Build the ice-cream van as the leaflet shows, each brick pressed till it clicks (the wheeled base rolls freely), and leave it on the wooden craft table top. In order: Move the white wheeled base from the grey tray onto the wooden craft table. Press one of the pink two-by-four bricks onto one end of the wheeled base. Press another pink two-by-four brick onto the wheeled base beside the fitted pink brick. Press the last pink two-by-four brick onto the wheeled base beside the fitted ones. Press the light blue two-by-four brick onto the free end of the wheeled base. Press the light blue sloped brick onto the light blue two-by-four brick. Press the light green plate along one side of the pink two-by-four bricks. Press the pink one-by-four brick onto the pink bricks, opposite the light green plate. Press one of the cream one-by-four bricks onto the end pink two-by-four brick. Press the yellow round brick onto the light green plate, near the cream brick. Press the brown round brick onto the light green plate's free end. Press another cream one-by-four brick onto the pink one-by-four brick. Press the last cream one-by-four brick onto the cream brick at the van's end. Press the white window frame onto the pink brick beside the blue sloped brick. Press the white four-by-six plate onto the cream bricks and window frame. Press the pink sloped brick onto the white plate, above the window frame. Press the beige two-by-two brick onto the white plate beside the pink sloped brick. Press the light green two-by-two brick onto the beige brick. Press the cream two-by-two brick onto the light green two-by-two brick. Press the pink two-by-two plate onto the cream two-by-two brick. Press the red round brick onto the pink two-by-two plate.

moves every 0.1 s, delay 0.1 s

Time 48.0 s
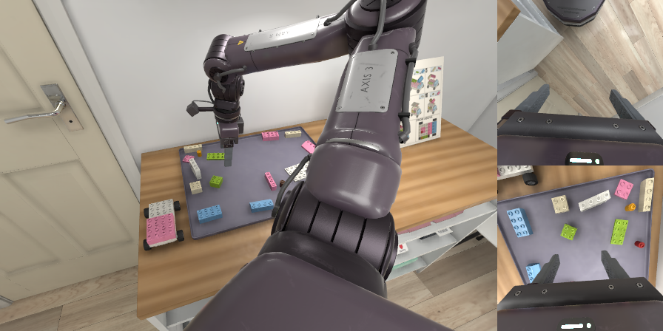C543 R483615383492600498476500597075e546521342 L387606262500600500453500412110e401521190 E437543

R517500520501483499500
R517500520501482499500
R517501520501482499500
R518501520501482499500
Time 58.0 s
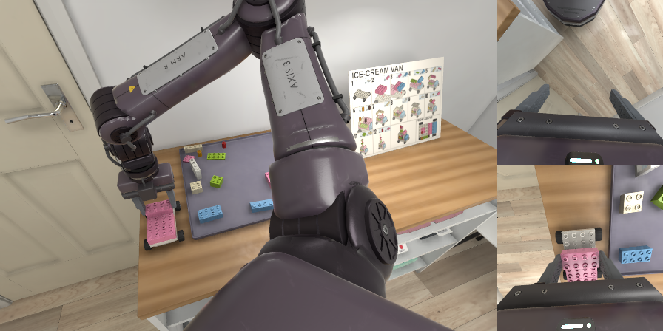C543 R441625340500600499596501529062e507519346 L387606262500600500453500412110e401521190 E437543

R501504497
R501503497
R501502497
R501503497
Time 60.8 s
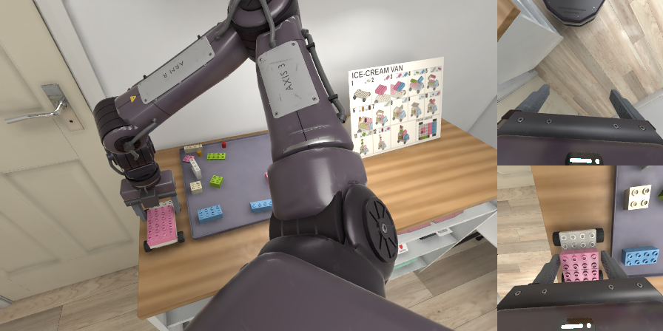C543 R441629339500600500596500530073e506520346 L387606262500600500453500412110e401521190 E437543

R501493499
R501484499
R509477500500500500503
R522473502
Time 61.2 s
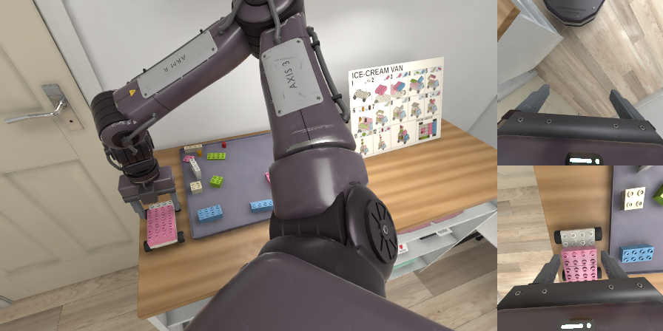C543 R442624339500600500595500530073e507519345 L387606262500600500453500412110e402521190 E437543

R537478505500499500500
R548490506
R551503506500499499500
R547513506
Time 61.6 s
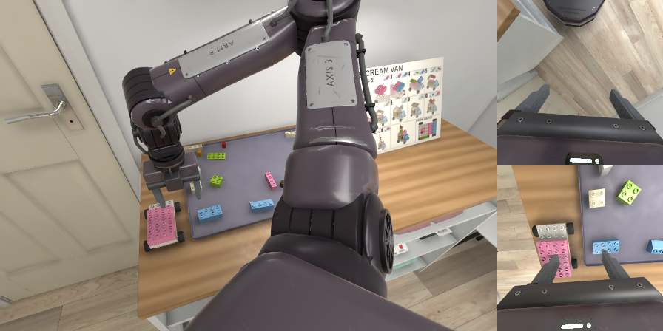C543 R459617341499600500595501531076e526519347 L387606262500600500453500412110e401521190 E437543

R536519503500499499500e529520503
R521520501e513510501
R510514500501499500500e502504501
R504506499
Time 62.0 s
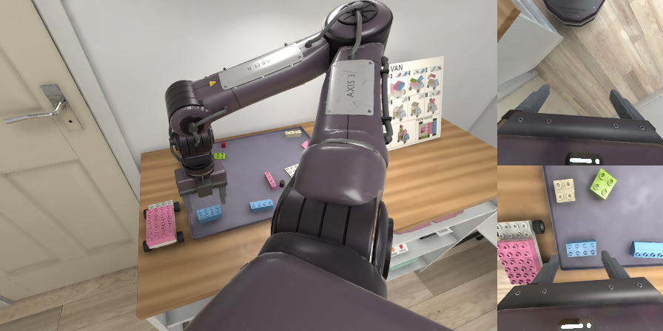C543 R472625343500600499595500532076e540527348 L387606262500600500453500412110e401521190 E437543

R502501499
hold
hold
hold
R500503500
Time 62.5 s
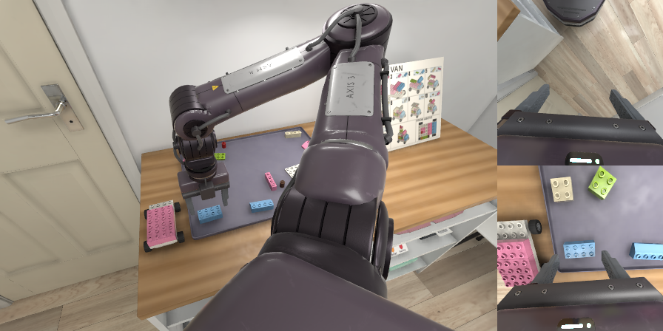C543 R472627343500600500595500533076e541529348 L387606262500600500453500412110e401521190 E437543

R499509501
R499514500
R500517499
R501513499
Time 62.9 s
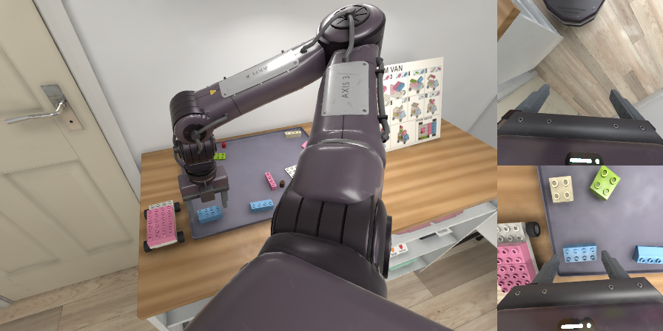C543 R472631343500600500595500533076e539529349 L387606262500600500453500412110e401521190 E437543

R501507499
R501503499
hold
hold
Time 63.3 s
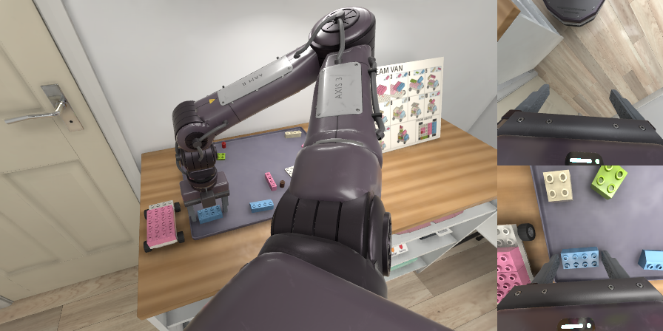C543 R472635343500600500595500533076e537530350 L387606262500600500453500412110e401521190 E437543

R501499499500500500460
R501499499500500500460
R501499499500500500460
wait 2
R501499499500500500460
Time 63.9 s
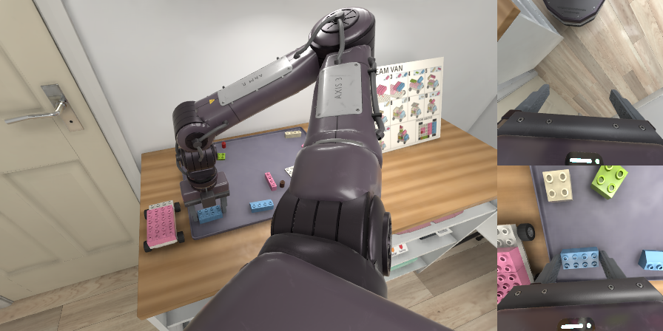C543 R472635343500600500595500533063e537530350 L387606262500600500453500412110e401521190 E437543

R501499499500500500490
R501499499500500500490
R500498498500500500490
R500491498
R499482499
R492473500501501500500
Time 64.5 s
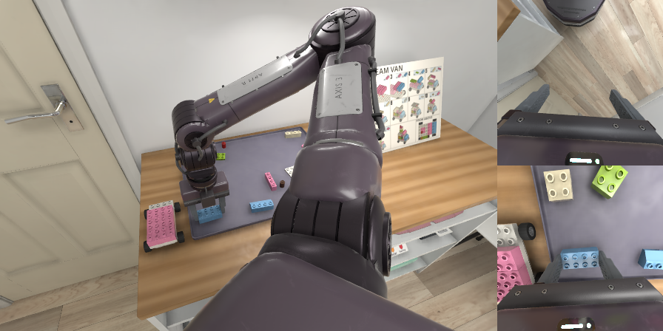C543 R472634343500600499595500533062e537530349 L387606262500600500453500412110e401521190 E437543

R484468500
R474469502500501499500
R465474502
R458482502
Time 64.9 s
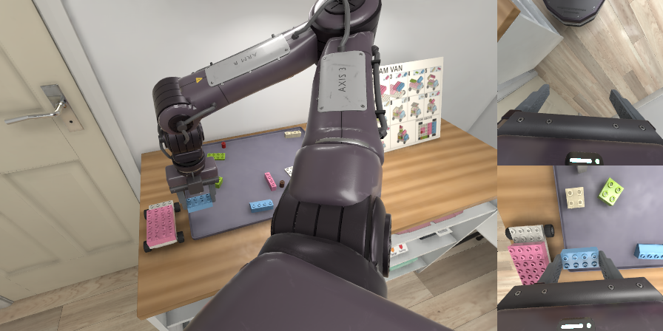C543 R464621344500600500595500531062e532522347 L387606262500600500453500412110e401521190 E437543

R456490503500501501500
R459498502
R466505501
R477510500
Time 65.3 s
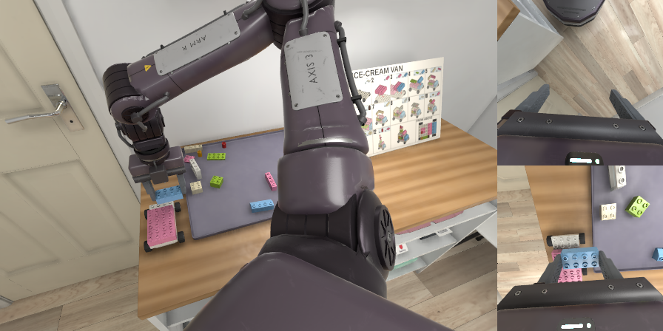C543 R444617346500600500595500530062e511515344 L387607262500600500453500412110e401521190 E437543

R488510500
R496506500
R500501500500501500500
hold
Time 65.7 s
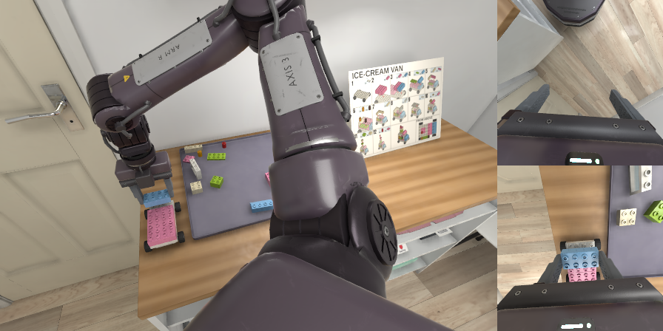C543 R439621346500600500595500530062e507516344 L387606262500600500453500412110e402521190 E437543

R501499499
R501500499
R501504500
R501507500
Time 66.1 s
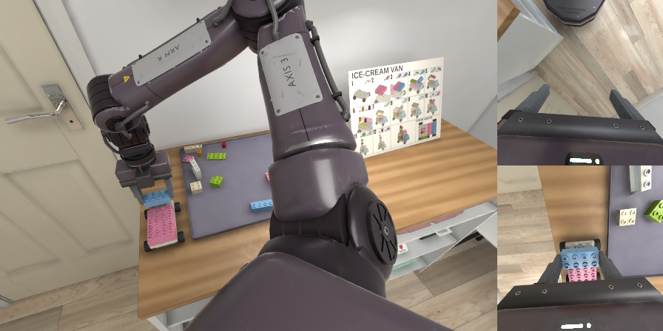C543 R439621346500600500596500529062e506516344 L387606262500600500453500412110e401521190 E437543

R500508500
R501507499
R501506498
R501505497
